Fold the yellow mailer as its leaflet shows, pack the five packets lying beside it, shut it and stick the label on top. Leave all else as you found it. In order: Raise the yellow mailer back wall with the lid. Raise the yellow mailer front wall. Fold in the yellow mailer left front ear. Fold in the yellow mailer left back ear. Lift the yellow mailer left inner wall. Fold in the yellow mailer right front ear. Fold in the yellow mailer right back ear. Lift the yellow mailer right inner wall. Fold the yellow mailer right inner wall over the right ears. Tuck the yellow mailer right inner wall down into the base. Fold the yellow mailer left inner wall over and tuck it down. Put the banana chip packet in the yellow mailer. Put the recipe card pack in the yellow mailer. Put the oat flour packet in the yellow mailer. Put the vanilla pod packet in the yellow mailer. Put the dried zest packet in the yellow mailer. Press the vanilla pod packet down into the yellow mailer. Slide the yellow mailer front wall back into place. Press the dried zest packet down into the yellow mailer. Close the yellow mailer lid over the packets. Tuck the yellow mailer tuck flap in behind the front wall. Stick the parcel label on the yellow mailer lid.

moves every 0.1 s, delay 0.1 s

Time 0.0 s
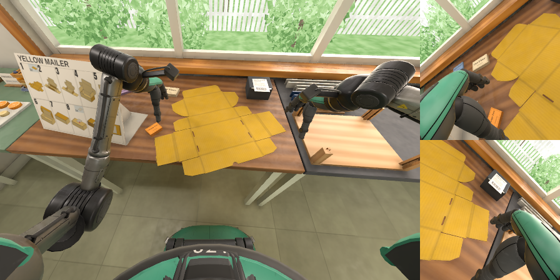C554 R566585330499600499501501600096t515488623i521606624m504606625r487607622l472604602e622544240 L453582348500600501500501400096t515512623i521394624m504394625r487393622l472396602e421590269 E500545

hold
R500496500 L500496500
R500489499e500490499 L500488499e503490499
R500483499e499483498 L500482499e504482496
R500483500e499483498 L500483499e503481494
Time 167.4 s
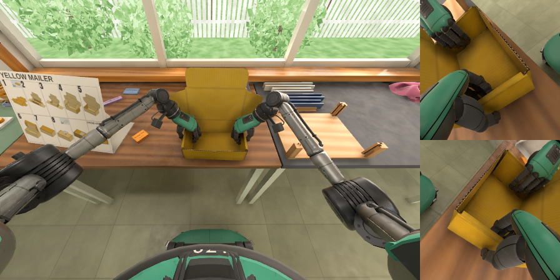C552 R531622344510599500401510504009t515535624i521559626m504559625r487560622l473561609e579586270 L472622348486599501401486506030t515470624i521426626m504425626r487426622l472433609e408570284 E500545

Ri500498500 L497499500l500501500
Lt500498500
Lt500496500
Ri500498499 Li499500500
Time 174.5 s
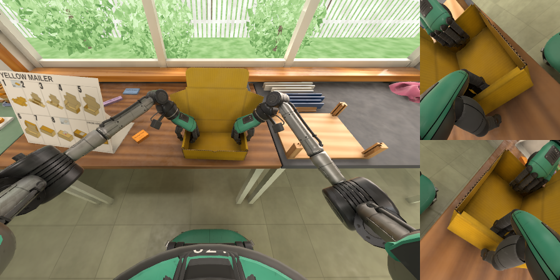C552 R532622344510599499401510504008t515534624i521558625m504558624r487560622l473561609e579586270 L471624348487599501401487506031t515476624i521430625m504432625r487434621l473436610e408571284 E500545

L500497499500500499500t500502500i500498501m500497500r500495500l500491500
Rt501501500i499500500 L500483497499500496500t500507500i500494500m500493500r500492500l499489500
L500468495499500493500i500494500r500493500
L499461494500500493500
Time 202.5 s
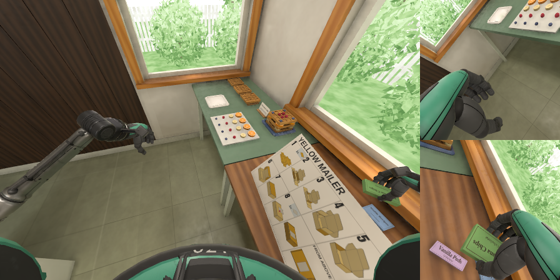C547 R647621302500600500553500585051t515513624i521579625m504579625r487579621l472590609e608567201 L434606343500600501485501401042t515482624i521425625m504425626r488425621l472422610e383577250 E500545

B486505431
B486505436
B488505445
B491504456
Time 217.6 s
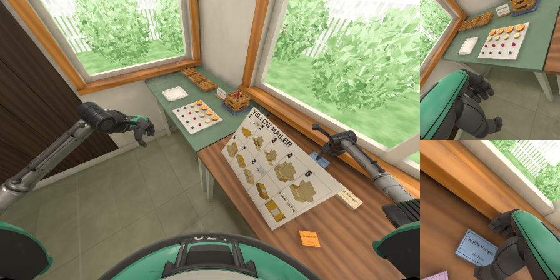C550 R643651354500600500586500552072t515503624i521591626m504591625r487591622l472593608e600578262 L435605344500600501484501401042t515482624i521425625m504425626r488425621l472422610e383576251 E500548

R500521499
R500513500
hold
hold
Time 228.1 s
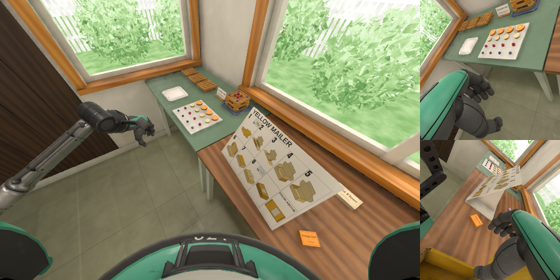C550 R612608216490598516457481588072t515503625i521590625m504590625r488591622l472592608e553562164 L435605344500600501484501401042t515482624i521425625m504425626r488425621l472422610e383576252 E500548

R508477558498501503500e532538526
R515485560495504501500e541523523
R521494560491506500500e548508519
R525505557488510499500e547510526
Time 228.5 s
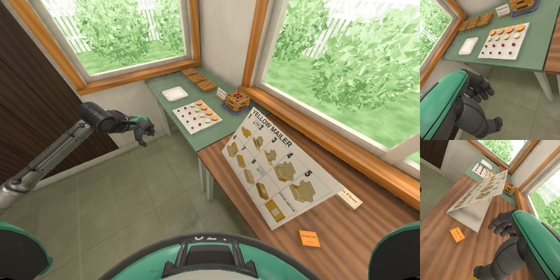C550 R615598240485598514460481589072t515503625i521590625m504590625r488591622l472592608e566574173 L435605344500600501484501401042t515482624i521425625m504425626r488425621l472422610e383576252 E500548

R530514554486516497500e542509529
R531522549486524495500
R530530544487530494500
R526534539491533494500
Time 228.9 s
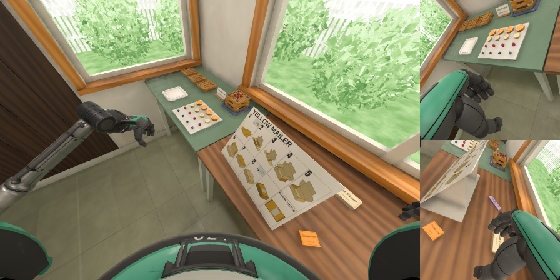C550 R627603263488599496482502598072t515503625i521590625m504590625r488591622l472592608e585576184 L434605344500600501484501401042t515482624i521425625m504425626r488425621l472422610e383576252 E500548

R522535537495535493500
R520536536498536493500
R518536536499536493500
R516537537501536493500
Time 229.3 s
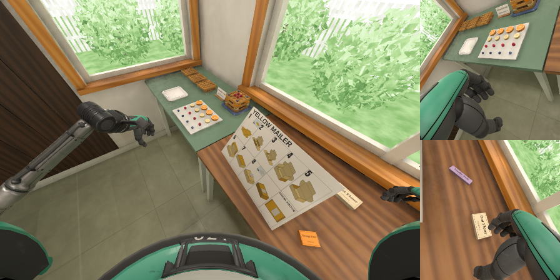C550 R638618280491599491533512594072t515503625i521590625m504590625r488591622l472592608e591580192 L435605344500600501484501401042t515482624i521425625m504425626r488425621l472422610e383576252 E500548

R515538539503536493500
R514539540504536493500
R513538540504535493500
R507526528503523494500
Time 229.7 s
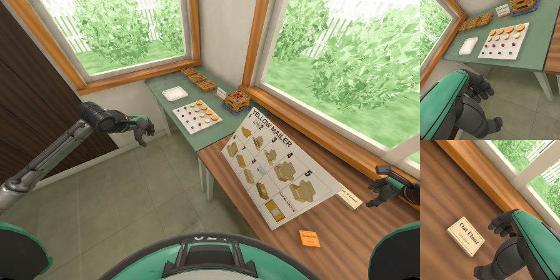C550 R646634297495600497577505563071t515503625i521590625m504590625r488591622l472592608e590590207 L435605344500600501484501401042t515482624i521425625m504425626r488425621l472422610e383576252 E500548

R501511512
R499503501500501499500
hold
hold
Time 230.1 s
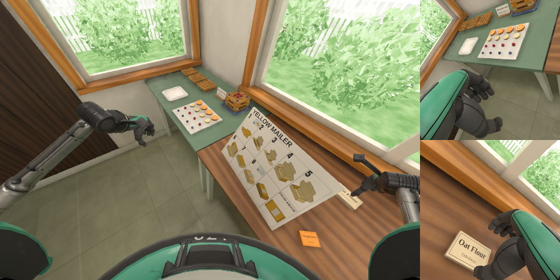C550 R648640304500600500589500546071t515503625i521590625m504590625r488591622l472592608e587595216 L435605344500600501484501401042t515482624i521425625m504425626r488425621l472422610e383576251 E500548

hold
R500501500
R500501499
hold
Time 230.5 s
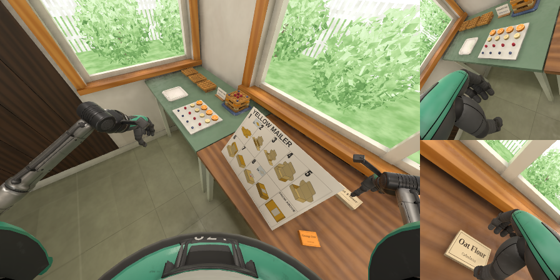C550 R648640304500600500589500546071t515503625i521590625m504590625r488591622l472592608e587595216 L435605344500600501484501401042t515482624i521425625m504425626r488425621l472422610e383576252 E500548

hold
hold
R497517503500501500500t500498500i500502500m500502500r500502499l500502499
R495533506500502500500t500493500i500508500m500508500r500507499l500506497
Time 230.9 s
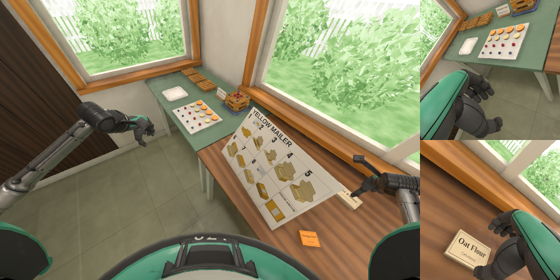C550 R648640304500600500589500546071t515503625i521590625m504590625r488591622l472592608e587595216 L435605344500600501484501401042t515482624i521425625m504425626r488425621l472422610e383576252 E500548

R496533505t500493500
R498524502
R499520499i500501500r500502500
R500518499
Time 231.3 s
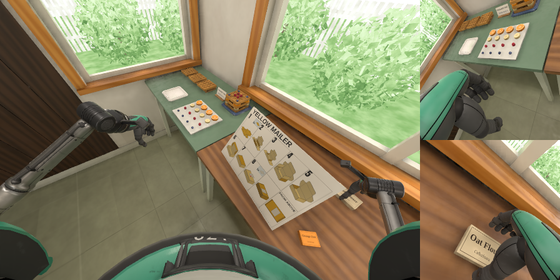C550 R647652306500600500589500545085t515497625i521597625m504597625r488597621l473594607e584597219 L435605344500600501484501401042t515482624i521425625m504425626r488425621l472422610e383576252 E500548

R500511500
R500504500
hold
hold
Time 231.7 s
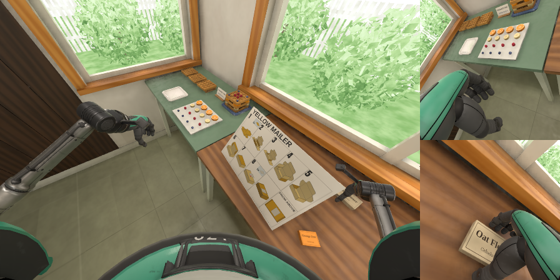C550 R647658306500600500589500545087t515496625i521598625m504598625r488598621l473595607e583598220 L435605344500600501484501401042t515482624i521425625m504425626r488425621l472422610e383576252 E500548

hold
hold
R500499500
hold
R500499500
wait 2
Rt500502500i500497500m500497500r500496500l499496502
Rt500504500i500494500m500495500r500494500l499494502
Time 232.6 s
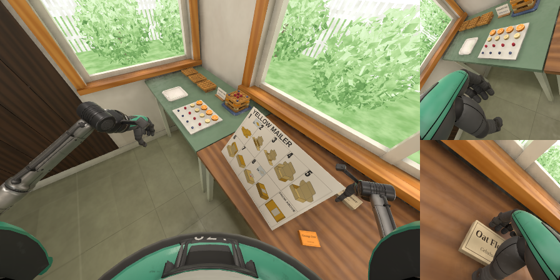C550 R647658306500600500590500545086t515496625i521598625m504598625r488598621l473595607e583598220 L435605344500600501484501401042t515482624i521425625m504425626r488425621l472422610e383576252 E500548

Rt500504500m500495500l500494502
Rt500504500i500495500m500495500r500494500l500495500
Rt500504500i500494500m500495500r500494500l499499499
Rt500504500i500494500m500495500r500494500l499501499
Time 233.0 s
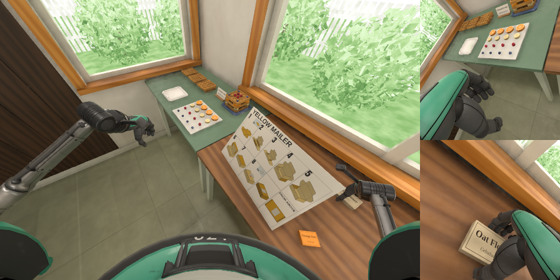C550 R647658306500600500590500545075t515501625i521591625m504591625r488590621l474584611e583598220 L435605344500600501484501401042t515482624i521425625m504425626r488425621l472422610e383576252 E500548

Rt500504500i500494500m500495500r500495500l499503498
Rt500504500i500494500m500495500r500495500l499503498
Rt500504500i500495500m500495500r500495500l499504498
Rt500504500i500495500m500495500r500495500l499508498
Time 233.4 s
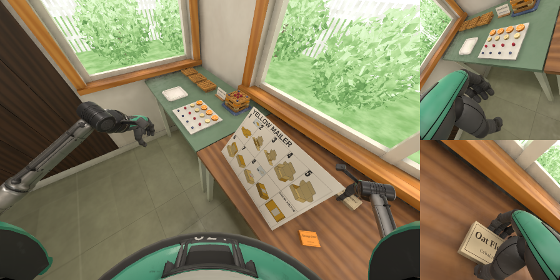C550 R647658306500600500590500545063t515506625i521583625m504585625r488584621l473582611e583598220 L435605344500600501484501401042t515482624i521425625m504425626r488425621l472422610e383576252 E500548

Rt500504500i500495500m500495500r500495500
Rt500499500i501500500m500495500r499500500
Ri500501500m500495500
Rt500505500i500498500m500501500r499500500
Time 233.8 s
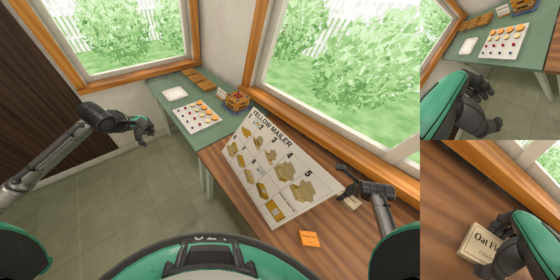C550 R647658306500600500590500545060t515505625i521581625m504580625r487581621l472590609e583598220 L435605344500600501484501401042t515482624i521425625m504425626r488425621l472422610e383576252 E500548

Rt500511500i500495500m500501500r500499500
Rt500515499i500493499m500499499
Rt500512499m500497499r501498500
Rt500512499i500493499m500495499
hold
Rr500498500
Rm500496500
R500497500
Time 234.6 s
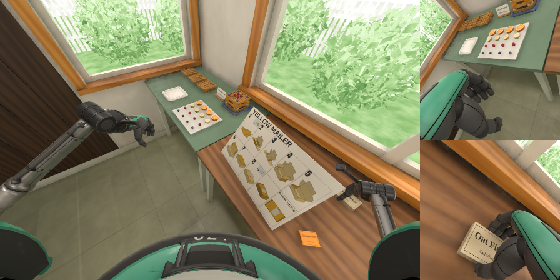C550 R647658306500600500590500545057t515508624i521580625m504581625r488581621l472590609e583598220 L435605344500600501484501401042t515482624i521425625m504425626r488425621l472422610e383576252 E500548

R500483500
R498467499500499500500
R487460494502495504500
R476460487504488508500
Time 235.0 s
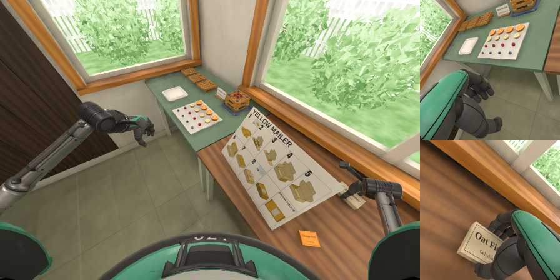C550 R646651305500600500589500545057t515508624i521580625m504581625r487581622l472590609e584597218 L435605344500600501484501401042t515482624i521425625m504425626r488425621l472422610e383576252 E500548

R468466478506479511500
R466471470507472512500
R470470466507468512500
R476467465506466510500
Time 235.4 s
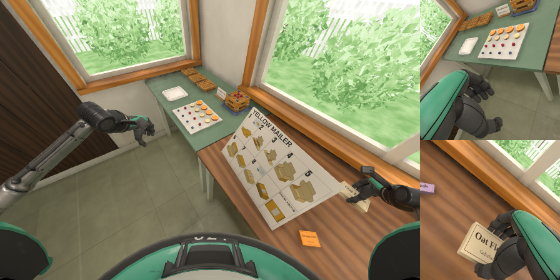C550 R633636297486599506572506569057t515508624i521580625m504581625r487581622l472590609e584591201 L435605344500600501484501401042t515482624i521425625m504425626r488425621l472422610e383576252 E500548

R479464464507466509500
R480462462508466508500
R479460460509468508500
R477460458509471507500e485497487
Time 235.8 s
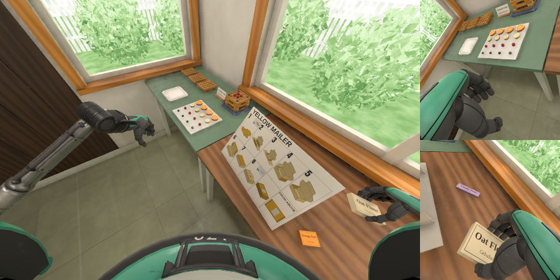C550 R622621281471596505529504595057t515508624i521580625m504581625r487581622l472590609e584580186 L435605344500600501484501401042t515482624i521425625m504425626r488425621l472422610e383576252 E500548

R475463455509473506500e479505492
R475468453509475506500
R475474449509479504500
R477481445509482502500
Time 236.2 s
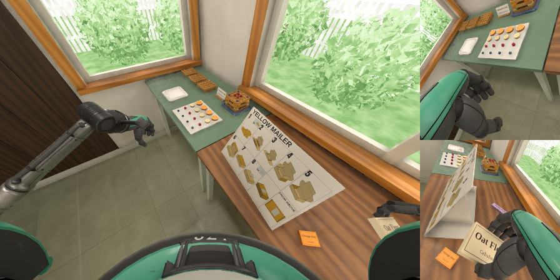C550 R611605262463593505489491599057t515508624i521580625m504581625r487581622l472590609e576579180 L435605344500600501484501401042t515482624i521425625m504425626r488425621l472422610e383576252 E500548

R482492441507485499500
R488503439506488496500
R496514441504492494500
R503523443502494492500e475479483
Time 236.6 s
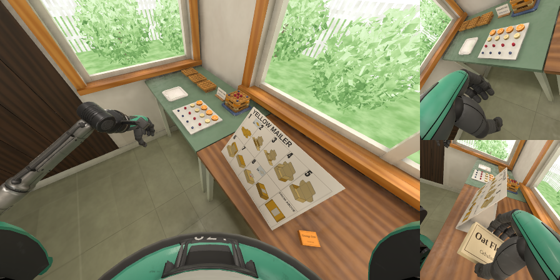C550 R603601238465593508467480592057t515508624i521580625m504581625r487581622l472590609e561575173 L435605344500600501484501401042t515482624i521425625m504425626r488425621l472422610e383576252 E500548

R510530447500496490500e486463477
R515534450498497488500e492465481
R519536453497498487500e495484492
R521537457496499487500e498497499
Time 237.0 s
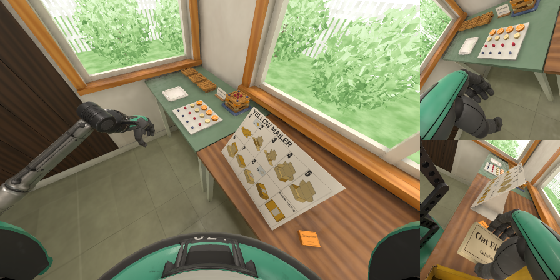C550 R607614215479598507459485590057t515508624i521580625m504581625r487581622l472590609e553564165 L435605344500600501484501401042t515482624i521425625m504425626r488425621l472422610e383576252 E500548

R523539460496500487500e503502501
R523537465496500488500e506500500
R515523478497500492500e505500500
Re502497499
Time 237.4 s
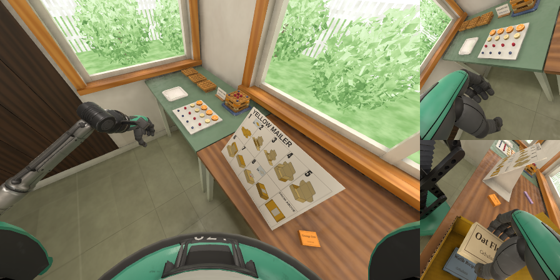C550 R616629199495600503457496590057t515508624i521580625m504581625r487581622l472590609e554563165 L435605344500600501484501401042t515482624i521425625m504425626r488425621l472422610e383576252 E500548

R501500500499500499500
hold
R500503501
R500518501e500517508
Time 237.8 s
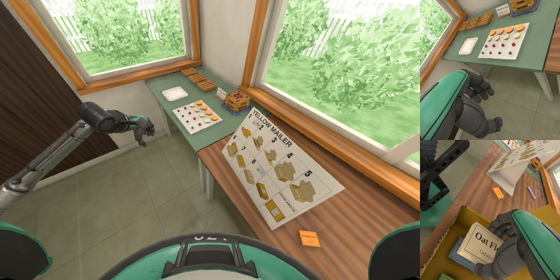C550 R619632195500600500457500590057t515508624i521580625m504581625r487581622l472590609e555563165 L435605344500600501484501401042t515482624i521425625m504425626r488425621l472422610e383576252 E500548

R500535500e501529515
R500542500e502532518
R500539501e503527517
R500530501
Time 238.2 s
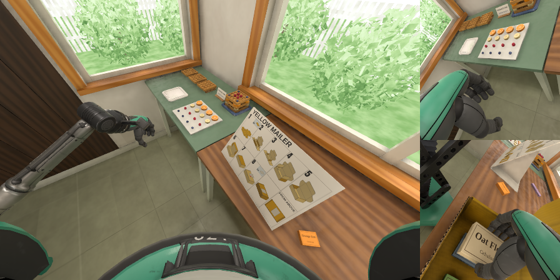C550 R619645195500600500457500590057t515508624i521580625m504581625r487581622l472590609e555573170 L435605344500600501484501401042t515482624i521425625m504425626r488425621l472422610e383576252 E500548

R500520501
R500510500
R500503500
Rt501512500i499493500m501496499r499498500
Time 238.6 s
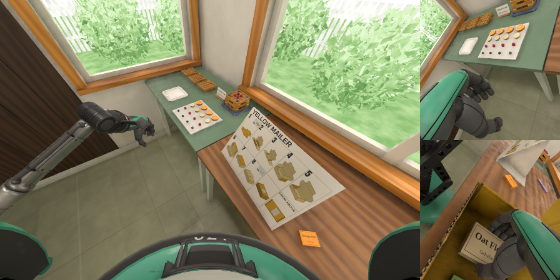C550 R619655195500600500457500590057t515508624i521580625m504581625r487581622l472590609e557578174 L435605344500600501484501401042t515482624i521425625m504425626r488425621l472422610e383576252 E500548

hold
Rt500509500i500495500m501497499r500499500
Rt500503500i500498500m500499500
Rt499500500i501501500m499501501r501501500
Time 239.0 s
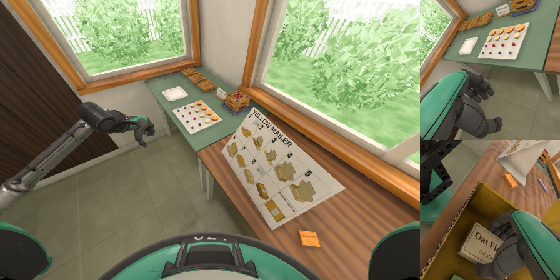C550 R619655195500600500457500590057t516508625i521580625m504580625r487580622l472590609e557578174 L435605344500600501484501401042t515482624i521425625m504425626r488425621l472422610e383576252 E500548

Rt500499500i500502500m499502501r500502500l500501499
Rt500499500i500502500m500502500r500503500l500502499
Rt500498500i500502500m500503500r500503500l500504499
Rt500495500i500507500m500507500r500507500l499507497
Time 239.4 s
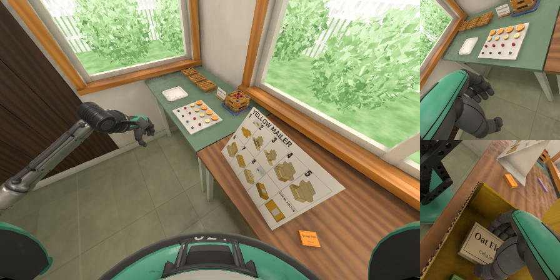C550 R619655195500600500457500590061t516506624i521582626m504582626r487582622l473589609e557578174 L435605344500600501484501401042t515482624i521425625m504425626r488425621l472422610e383576252 E500548

Rt500494500i500509500m500508500r500509500l499507497
Rt499497500m500506499r500507500
Rt499500500l501500500
Rl501498501
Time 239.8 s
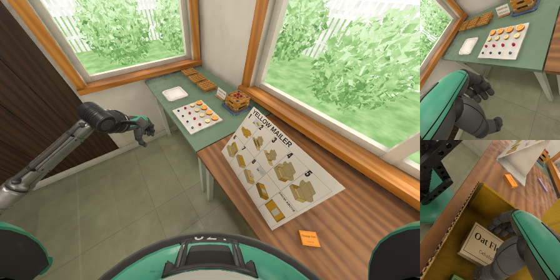C550 R619655195500600500457500590075t516501625i521591626m504590626r487591622l472596606e557578174 L435605344500600501484501401042t515482624i521425625m504425626r488425621l472422610e383576252 E500548

Rl500497502
hold
Re498506504
Re496512509
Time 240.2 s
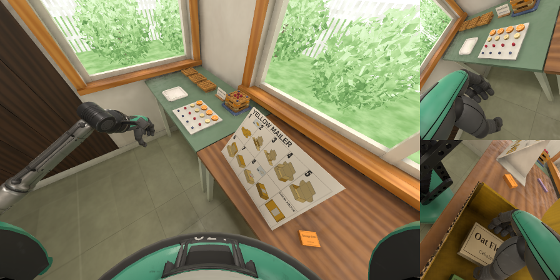C550 R619655195500600500457500590074t515502625i521591626m504591625r487592622l472593608e557578174 L435605344500600501484501401042t515482624i521425625m504425626r488425621l472422610e383576252 E500548

R499496500e495512509
R500473500e493500499
R499449501500500501500e491488490
R493439507502500502500
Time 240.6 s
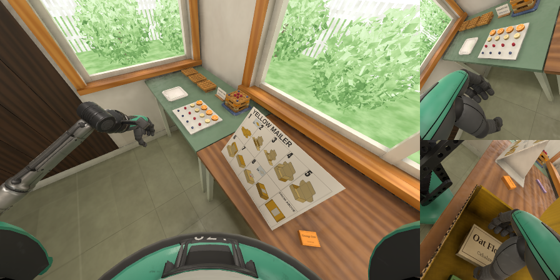C550 R619650195500600500457500590074t515502625i521591626m504591625r487592622l472592608e554580176 L434605344500600501484501401042t515482624i521425625m504425626r488425621l472422610e383576252 E500548

R487441516505500504500
R483447526506500507500
R481451534506500509500
R483456542505499510500
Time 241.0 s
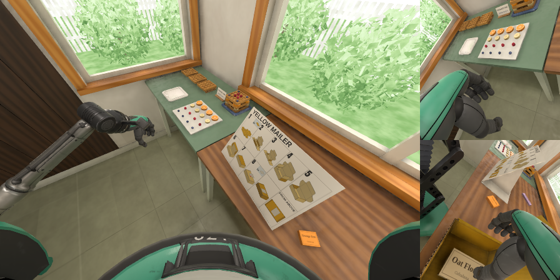C549 R614625202495600505457493590074t515502625i521591626m504591625r487592622l472592608e549575172 L435605344500600501484501401042t515482624i521425625m504425626r488425621l472422610e383576252 E500548

R486461548503498510500
R490466554501498510500
R493471558498498509500
R496478562495498508500
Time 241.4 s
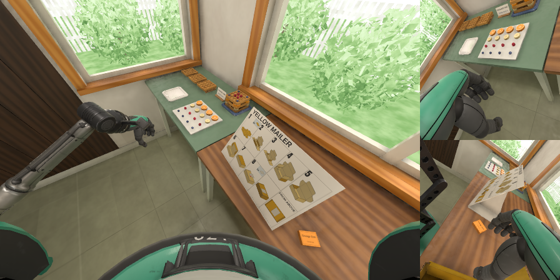C550 R608608222482598509456484588074t515502625i521591626m504591625r487592622l472592608e554576172 L435605344500600501484501401042t515482624i521425625m504425626r488425621l472422610e383576252 E500548

R498483564494499508500
R499488566492500507500
R500493567490501505500
R500497568488503503500
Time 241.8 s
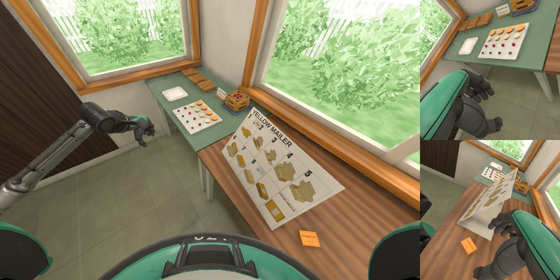C550 R606600249470595498456488589074t515502625i521591626m504591625r487592622l472592608e573578178 L435605344500600501484501401042t515482624i521425625m504425626r488425621l472422610e383576252 E500548

R499501568487505502500
R498504568487506501500e552489541
R497507568486508500500
R496511567486510498500
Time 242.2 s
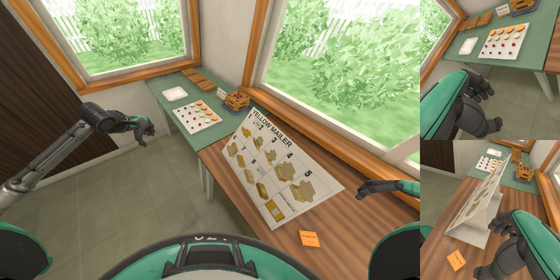C550 R606600277465592481461504592074t515502625i521591626m504591625r487592622l472592608e597575194 L435605344500600501484501401042t515482624i521425625m504425626r488425621l472422610e383576252 E500548

R494513566486512496500
R492516565486515494500
R491518561487516493500e529462554
R493515546492514492500e520464541
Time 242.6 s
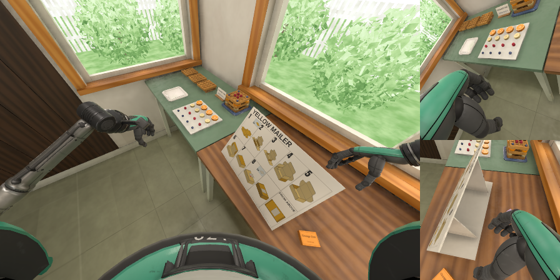C550 R603605305464586465477528593074t515502625i521591626m504591625r487592622l472592608e615565217 L434605344500600501484501401042t515482624i521425625m504425626r488425621l472422610e383576252 E500548

R496512531497511493500
R496511523498509494500
R497510522498509495500e503485523
R499511523498509494500e497507521
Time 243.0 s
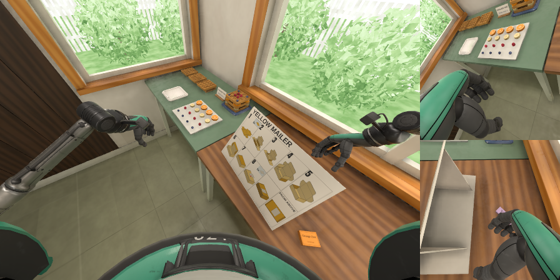C550 R600611320465586462496539592074t515502625i521592626m504591625r487592622l472592608e622551232 L435605344500600501484501401042t515482624i521425625m504425626r488425621l472422610e383576252 E500548

R499519532500512491500e489529524
R499530543502516486500e482540530
R504535547508515482500
R511540543514512480500
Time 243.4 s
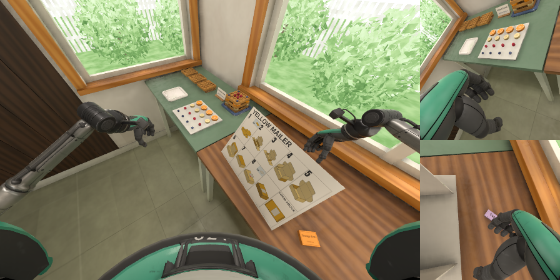C550 R600619334470589466518540590074t515502625i521592626m504591625r487592622l472592608e617561244 L435605344500600501484501401042t515482624i521425625m504425626r488425621l472422610e383576252 E500548

R521542537520506480500
R529542531523501481500
R524530518517499486500
R512514506508499494500
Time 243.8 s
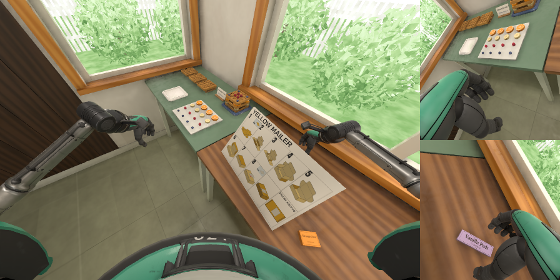C550 R609637353494600493535509593074t515502625i521592626m504591625r487592622l472592608e611571249 L435605344500600501484501401042t515482624i521425625m504425626r488425621l472422610e383576252 E500548

hold
R501501499501500499500
hold
R500501499m500499500r500499500l500498501
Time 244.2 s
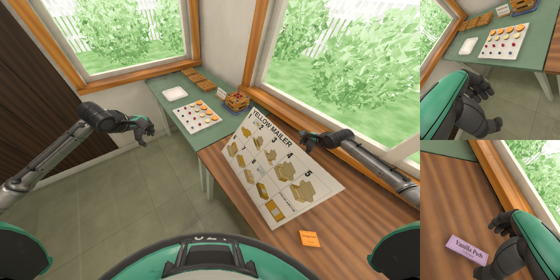C550 R612640355500600500534500594074t515502625i521592626m504591625r487592622l472592608e610573248 L435605344500600501484501401042t515482624i521425625m504425626r488425621l472422610e383576252 E500548

R497512501500499500500t500506500i500494500m500495500r500495500l500494501
R491528502500498500500t500510500i500490500
R491532502500498500500t500504500i500496500m500495500r500495500l500496500
R496527501t500503500i500496500m500495500r500495500
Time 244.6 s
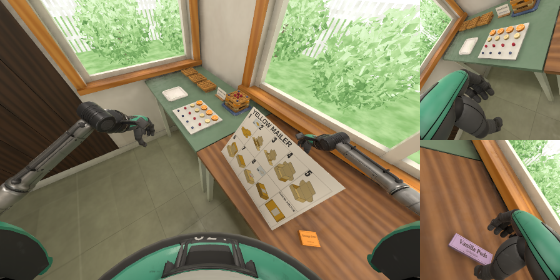C550 R611646355500600500533500594065t515507625i521586626m504587625r487588622l473586610e607576250 L435605344500600501484501401042t515482624i521425625m504425626r488425621l472422610e383576252 E500548

R499521500i500499500m500499500r500495500
R500520499t500505500i500496500r500497500
R500514500t500502500i500499500m500498500
R500505500t500502500i500499500m500498500
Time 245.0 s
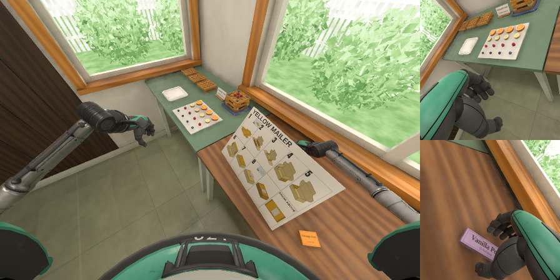C550 R610657355500600500532500595058t515510625i521583626m504585625r487583622l472585609e603580252 L435605344500600501484501401042t515482624i521425625m504425626r488425621l472422610e383576252 E500548

Rt500499500m500499500
Rt500500499m500499500
Rt500500499i500499500r500499500l500499500
Rt500505500i500495500m500495500r500495500l500496500
Rl500496500
Rt500505501i500495500m500495500r500495500l500496500
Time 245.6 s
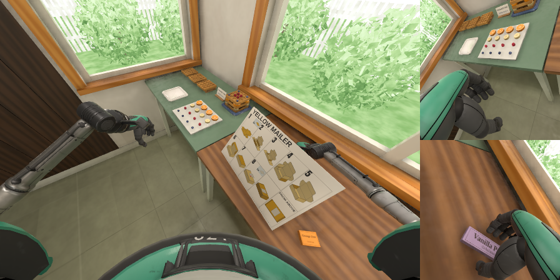C550 R610658355500600500532500595055t515512624i521581626m504582625r487582622l473584609e603581252 L435605344500600501484501401042t515482624i521425625m504425626r488425621l472422610e383576252 E500548

Rt500504500i500495500m500495500r500495500l500496500
Rt500504500i500494500m500495500r500495500l500496500
Rt500504500i500494500m500495500r500495500l500496500
Rt500504500i500494500m500495500r500495500l500496500
